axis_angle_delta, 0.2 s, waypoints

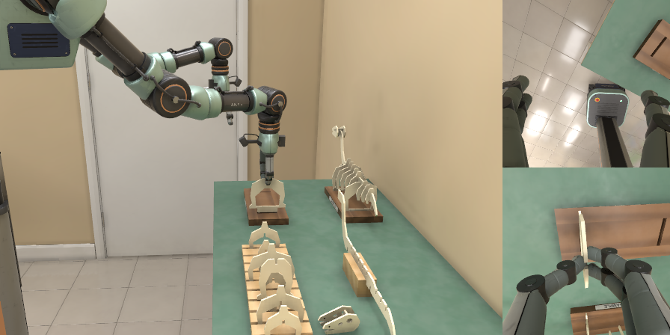R 614 -113 127, 5 9 -100, 42 90 10, 0, tips 0 -8 144, 12 7 146, -12 6 146. L 643 253 241, 0 0 -100, 0 -100 0, 126, tips 0 75 145, 12 -74 147, -12 -74 147. Base. Camera -57 -1193 568, 47 83 -30, 87 -49 1

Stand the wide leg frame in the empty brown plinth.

right position: -0.1 0.0 -1.2; rotation: 0.94 -0.13 0.32 0.1; thumb: 0.0 1.8 -1.0; index: 0.0 -1.5 -0.7; middle: 0.0 -1.4 -0.7
left position: 0.0 0.0 0.0
base: 0.0 0.0 0.0
